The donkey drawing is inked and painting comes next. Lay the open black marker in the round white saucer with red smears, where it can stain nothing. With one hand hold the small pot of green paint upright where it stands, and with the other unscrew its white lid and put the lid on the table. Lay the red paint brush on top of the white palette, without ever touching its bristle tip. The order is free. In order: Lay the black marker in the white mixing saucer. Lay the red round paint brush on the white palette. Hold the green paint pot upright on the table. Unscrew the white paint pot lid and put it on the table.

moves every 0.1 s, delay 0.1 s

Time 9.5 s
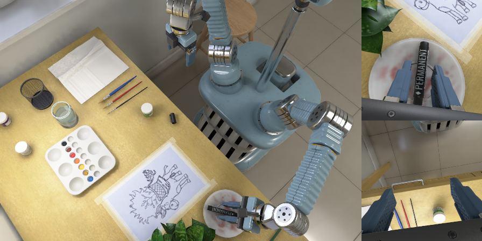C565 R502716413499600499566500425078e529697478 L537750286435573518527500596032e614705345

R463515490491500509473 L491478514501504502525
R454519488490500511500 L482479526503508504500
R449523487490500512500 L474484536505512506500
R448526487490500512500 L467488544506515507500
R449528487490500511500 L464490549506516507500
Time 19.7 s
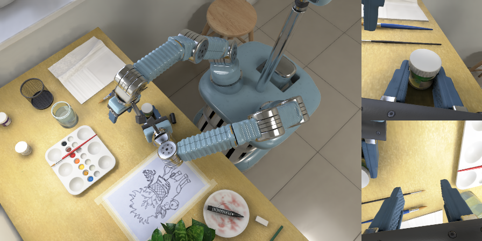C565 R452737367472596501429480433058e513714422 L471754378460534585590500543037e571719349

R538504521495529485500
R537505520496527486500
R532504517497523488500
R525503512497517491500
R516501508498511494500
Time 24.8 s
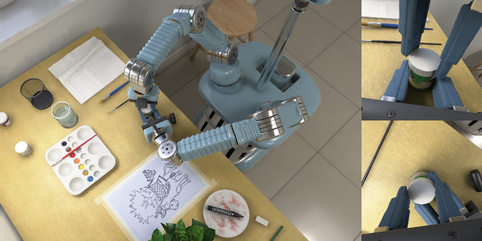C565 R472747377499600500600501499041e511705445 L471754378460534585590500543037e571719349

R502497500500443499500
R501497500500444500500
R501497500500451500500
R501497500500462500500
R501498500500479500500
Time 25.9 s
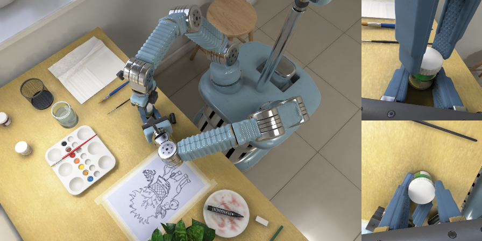C565 R472746377500600500540500592041e508707446 L471754378460534585590500543037e571719349

R500491511500510500500
R499491519500516500500
R498497526500520500500
R498505530500522500500
R498515527500519500500
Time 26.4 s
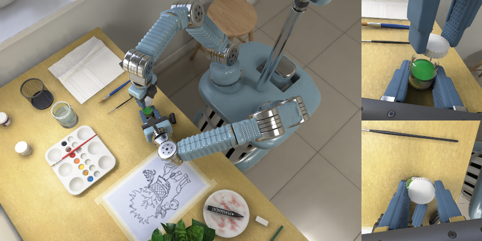C565 R471744384500600500558500581041e510705452 L471754378460534585590500543037e571719349

R499521519500514500500
R500522511501508500500
R500518505
R500511502500501500500
R501505501500501500514
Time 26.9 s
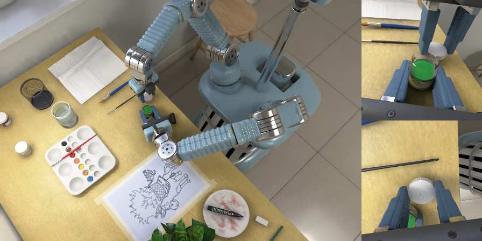C565 R470754392500600500575500567041e512702460 L471754378460534585590500543037e571719349

R501501500
hold
hold
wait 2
L501499500500500500520
hold
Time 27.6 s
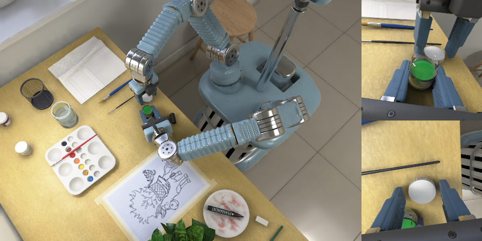C565 R470755393500600500575500566055e512702461 L471754378460534585590500543037e571719349

hold
hold
R501496500
R501491501
R503483502 L501498499
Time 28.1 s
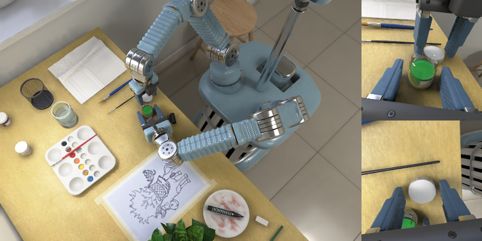C565 R471755392500600500575500566055e512702460 L471754378460534585590500543057e571719349

R505473505500502500500 L502496496
R509466512500505500500 L505492490
R515463521500509500500 L509486485
R521464527500512500500 L513479478
R524467531500514500500 L515473472
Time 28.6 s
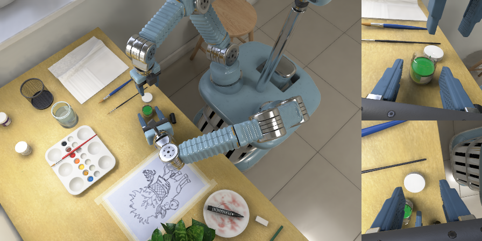C565 R474742397500600500579500561055e516700464 L473752375460534585590500543057e572718348

R521474528500513500500 L515469470
R515482521500510500500 L515467472
R509489511 L512472477
R505495505501502499500 L509480484
L505489491
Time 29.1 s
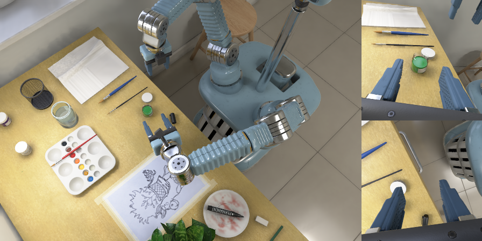C565 R482731409499600499589501545055e523698473 L480737360459534585590500543057e576718345

hold
L501497500
L501498501
hold
hold
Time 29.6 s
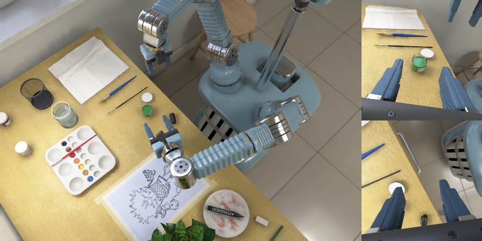C565 R483731409500600500590500545055e523698473 L481735358460534585590500543057e576718344

hold
hold
L501499502
hold
L500498501
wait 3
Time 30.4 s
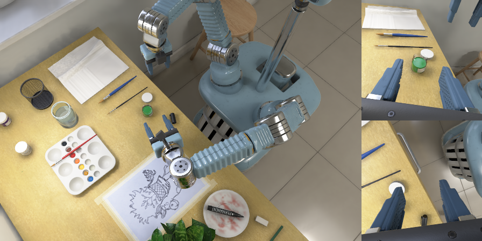C565 R483731409500600500590500545055e523698473 L481735358460534585590500543057e576718344

hold
hold
hold
hold
hold
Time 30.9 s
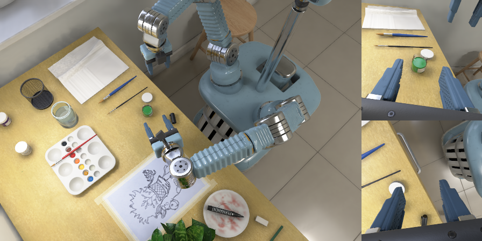C565 R483731409500600500590500545055e523698473 L481735358460534585590500543057e576718344

hold
hold
hold
hold
hold
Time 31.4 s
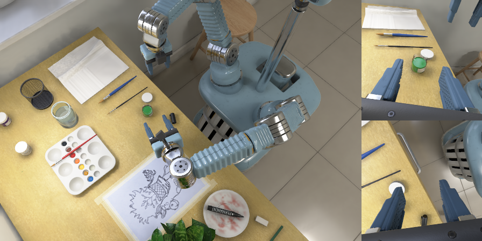C565 R483731409500600500590500545055e523698473 L481735358460534585590500543057e576718344

done
